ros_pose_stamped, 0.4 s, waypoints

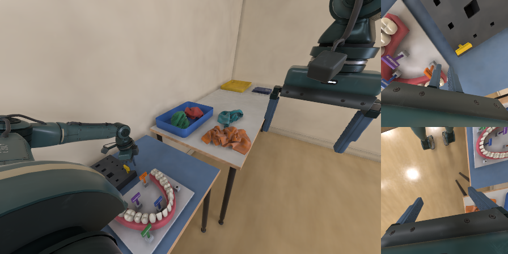R 417 6 493, 0 0 -100, 0 100 0, 110. L 339 568 125, 2 -3 -100, 72 70 0, 17. Base. Camera 103 52 650, 70 49 -52, 58 -82 0
right_pose: {position: {x: 0.4166, y: 0.0057, z: 0.4933}, orientation: {x: 0.000, y: 1.000, z: 0.000, w: 0.000}}
right_gripper: {position: 0.1100}
left_pose: {position: {x: 0.3385, y: 0.5679, z: 0.1248}, orientation: {x: 0.390, y: 0.921, z: -0.010, w: 0.017}}
left_gripper: {position: 0.0172}
base: {forward: 0.0000, left: 0.0000, turn_left: 0.000}

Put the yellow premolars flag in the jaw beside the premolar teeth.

right_pose: {position: {x: 0.4166, y: 0.0058, z: 0.4933}, orientation: {x: 0.000, y: 1.000, z: 0.000, w: 0.000}}
left_pose: {position: {x: 0.3345, y: 0.6018, z: 0.1246}, orientation: {x: 0.602, y: 0.799, z: -0.009, w: 0.006}}
